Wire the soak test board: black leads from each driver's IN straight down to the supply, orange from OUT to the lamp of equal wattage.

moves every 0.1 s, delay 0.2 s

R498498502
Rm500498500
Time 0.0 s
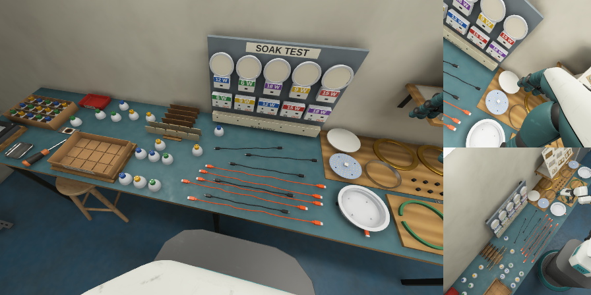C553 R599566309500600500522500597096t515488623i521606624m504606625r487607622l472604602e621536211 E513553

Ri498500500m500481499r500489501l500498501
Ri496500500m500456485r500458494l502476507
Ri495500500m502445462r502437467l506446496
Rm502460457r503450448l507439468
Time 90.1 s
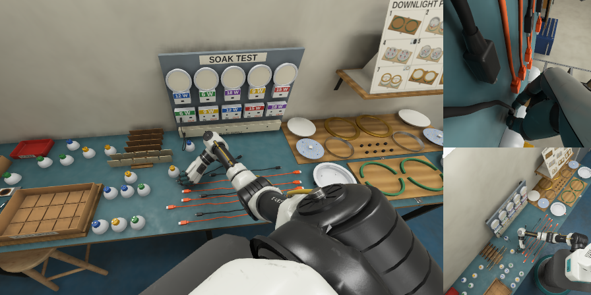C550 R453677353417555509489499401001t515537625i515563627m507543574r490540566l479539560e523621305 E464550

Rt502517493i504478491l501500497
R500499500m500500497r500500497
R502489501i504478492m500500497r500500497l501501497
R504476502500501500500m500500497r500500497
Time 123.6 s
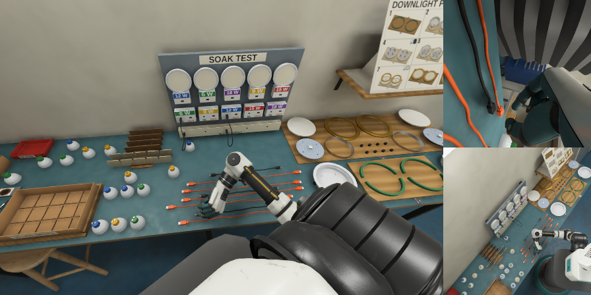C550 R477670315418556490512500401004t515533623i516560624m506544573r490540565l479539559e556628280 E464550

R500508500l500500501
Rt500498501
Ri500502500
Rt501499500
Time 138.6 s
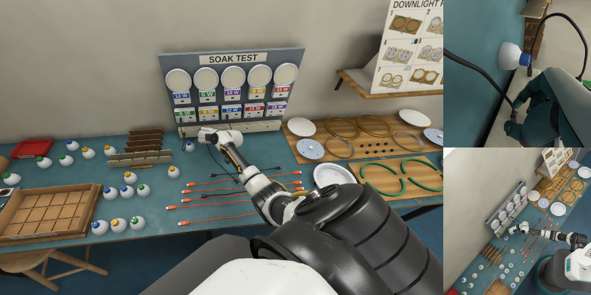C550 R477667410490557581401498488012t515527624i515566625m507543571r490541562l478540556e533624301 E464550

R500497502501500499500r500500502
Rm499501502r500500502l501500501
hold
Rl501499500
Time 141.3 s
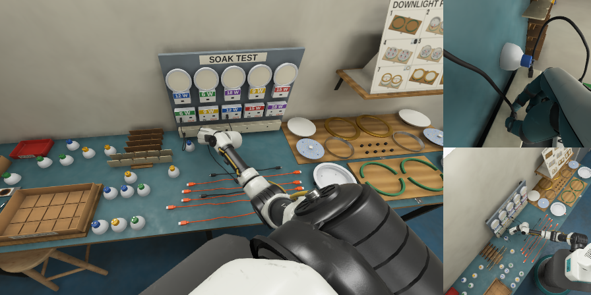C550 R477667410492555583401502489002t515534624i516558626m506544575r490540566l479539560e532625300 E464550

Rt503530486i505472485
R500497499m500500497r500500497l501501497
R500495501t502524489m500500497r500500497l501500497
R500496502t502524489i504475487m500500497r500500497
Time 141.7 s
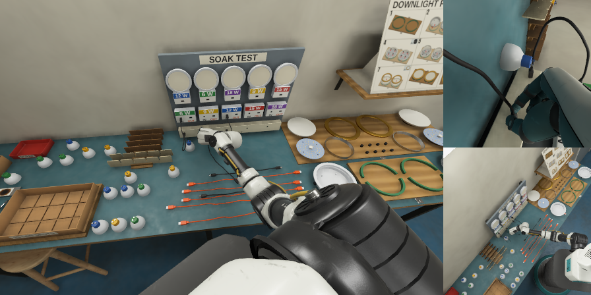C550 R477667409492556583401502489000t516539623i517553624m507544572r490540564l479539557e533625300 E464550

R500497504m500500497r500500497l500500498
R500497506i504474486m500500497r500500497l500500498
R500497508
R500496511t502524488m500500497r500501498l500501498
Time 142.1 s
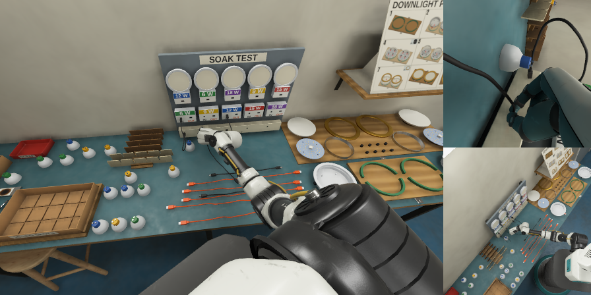C550 R477666410492556583401502489000t517541622i518554624m506544568r490540560l479539554e533625301 E464550

R500496513
R500496514
R500496515m500501498r499501499l500501499
R500497514
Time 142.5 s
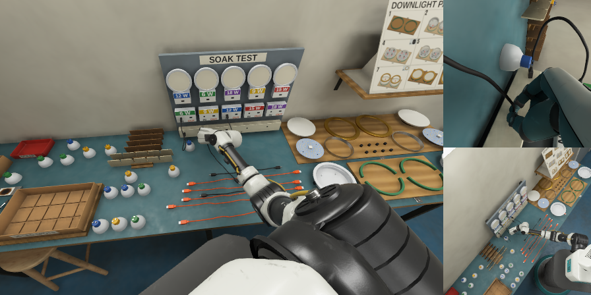C550 R477667411492556582401502489000t517541622i518554624m506544565r490541558l479540552e532624303 E464550

hold
Rr500501499l500501499
hold
hold
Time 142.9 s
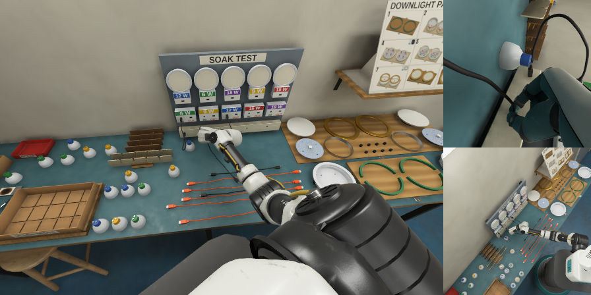C550 R477667413491557582401501488000t517541622i518553624m506545563r490541557l478541551e531623305 E464550

R500497510501501500500t502521490i503477488m500500501l500500501
R500497506t500508496i501490495m500499505r500498502l501498504
R500498503t499493501i499506500m500499509r500498507l501498506
R499498500501500500500t499488502i498512501m500500507r500499506l501498507
Rt498486503i497513502m500500506r500500504
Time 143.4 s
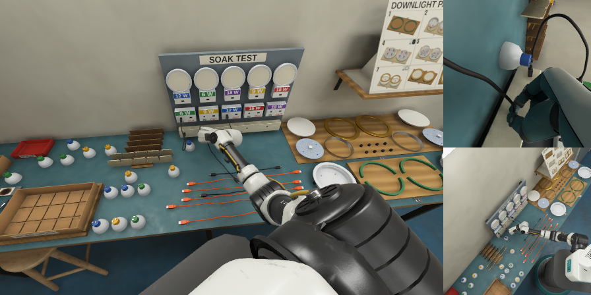C550 R477666412491557582401501488000t516540622i518554624m506544566r490541558l478541553e532623304 E464550

Ri497513502r500500502l500499503
R499497501t499497501i498504501r500500502
R499496501501501500500t500501500i499499500r500500502
R499497501i500497500r500500502
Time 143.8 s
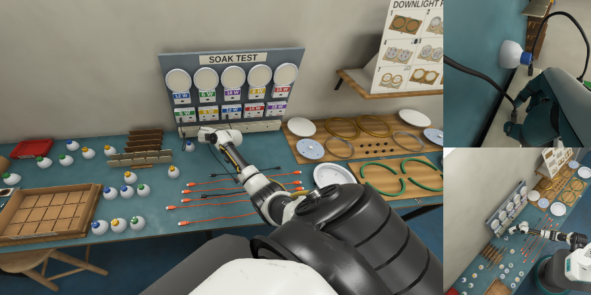C550 R477666411491556582401501488014t515527625i515568626m507544574r490540564l479539559e532624302 E464550

R499498499
hold
hold
R500497498t500499500i500501500
R500496496
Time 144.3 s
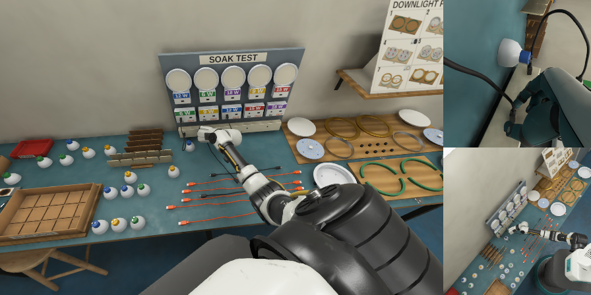C550 R477666412492556583401501489011t515528625i515565626m507544574r490540566l478539560e532623302 E464550

R500495494
R500494492
R500492490
R501491487
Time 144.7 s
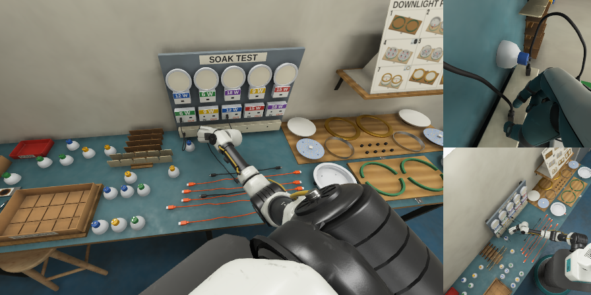C550 R477665410492556583401501489012t515527625i515566626m507544574r490540566l478539560e532624301 E464550

R503487483500502500500
R504483479499504500500
R506479477497508499500
R509477477495513499500
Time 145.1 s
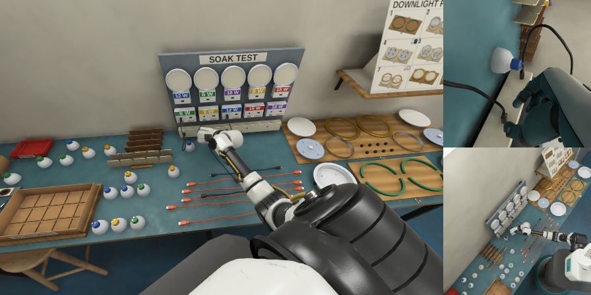C550 R478661405493556583400501491012t515527625i515566626m507544574r490540566l478539560e535626296 E464550

R511479482495517499500
R510482487496519499500
R510485491496519498500
R510488492496520498500
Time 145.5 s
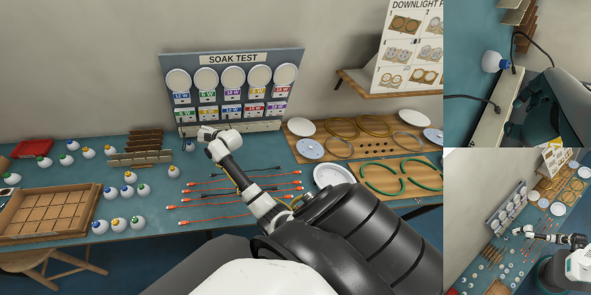C550 R483653397510561578401503510012t515527625i515566626m507544574r490540566l478539560e536630288 E464550

R509489494496520498500
R509490494496520498500
R509490494497519498500
R509491494498519498500
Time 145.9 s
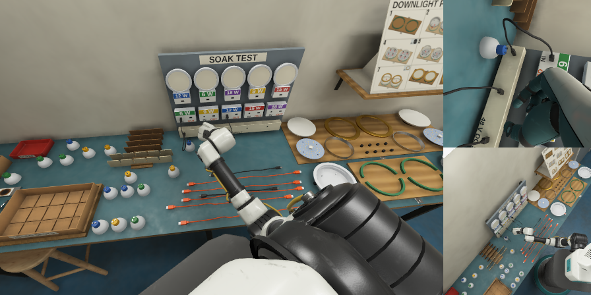C550 R488648393532565568408506538012t515527625i515566626m507544574r490540566l478539560e530631284 E464550

R509492494498519498500
R509492494498520498500
R509493493498520498500
R509493492498519498500
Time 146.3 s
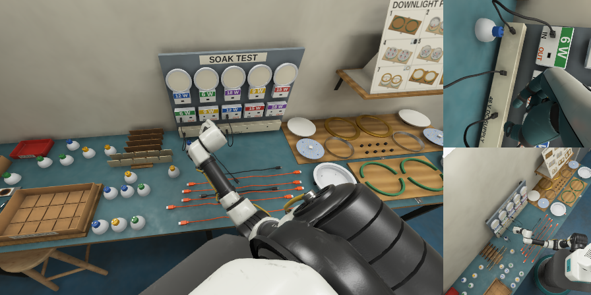C550 R493645390551567554422510562012t515527625i515566626m507544574r490540566l478539560e522631284 E464550

R509494491499519498500
R508495490500519498500
R508496489500519498500
R508496488500520498500
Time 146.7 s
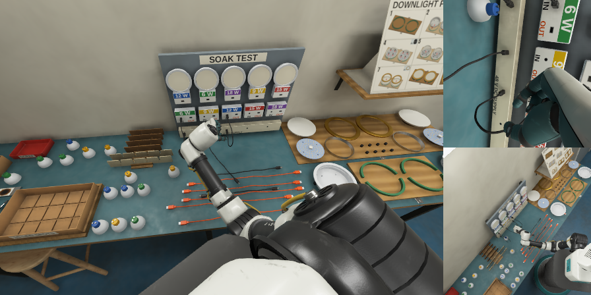C550 R498643387565567536443513581012t515527625i515566626m507544574r490540566l478539560e515630284 E464550

R508496487500520497500
R508497487501519497500
R508498486501519497500
R508500485501519497500
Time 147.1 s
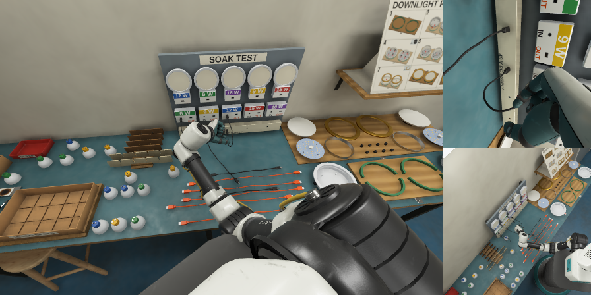C550 R502642381575564515469514594012t515527625i515566626m507544574r490540566l478539560e510628285 E464550

R508500484502519497500
R507501483502519497500
R507502482502519497500
R507504481502519497500
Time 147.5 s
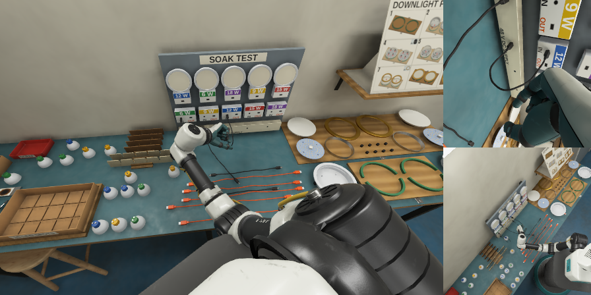C550 R506643374579561496496512599012t515527625i515566626m507544574r490540566l478539560e507627287 E464550

R507506480503519496500
R506508479503519496500
R506512478503519496500
R506517477503518497500
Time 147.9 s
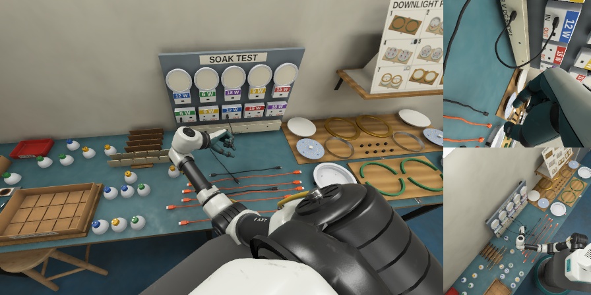C550 R509645366578558475525508597012t515527625i515566626m507544574r490540566l478539560e505626287 E464550

R506524477504516497500
R504528479503513497500
R502526485502508498500
R501520490
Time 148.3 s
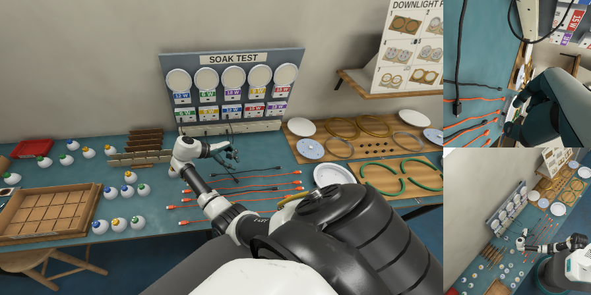C550 R511654356572556460548501588012t515527625i515566626m507544574r490540566l478539560e505626287 E464550

R501511495
hold
hold
R499498499
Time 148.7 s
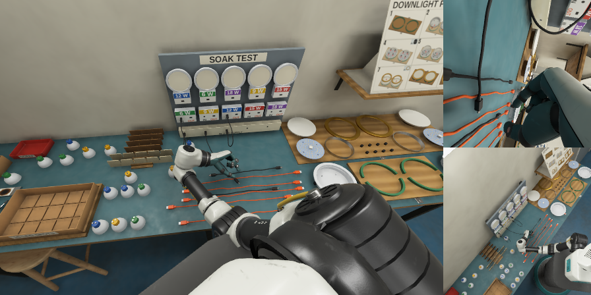C550 R511662353571556457552500585012t515527625i515566626m507544574r490540566l478539560e505627285 E464550

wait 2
R504508495t500498500i500502500
R507519491
R509527489
R507529490
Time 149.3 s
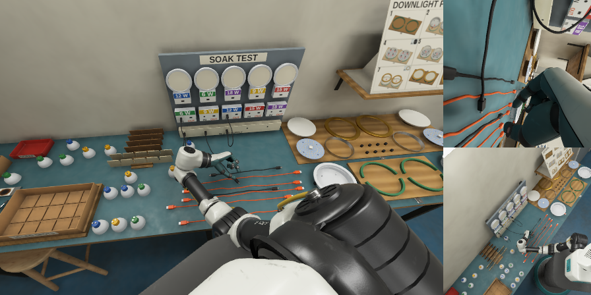C550 R513665352571556457552500586014t515526625i515567626m507544574r490540566l478539560e506627285 E464550

R504524494
R501516498
R499507500
R498502501
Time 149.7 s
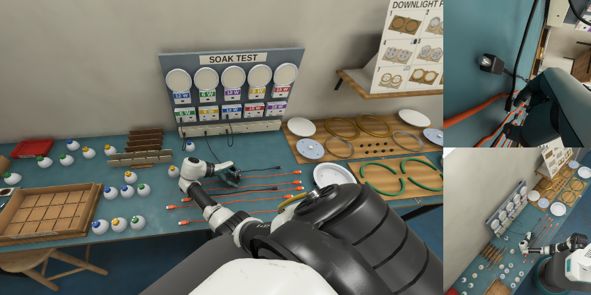C550 R515676349571556457552500586015t515525625i515568626m507544574r490540566l478539560e508629283 E464550

R497500503t503501500
R494500506t504501500
R492500508t505501500
R492500508
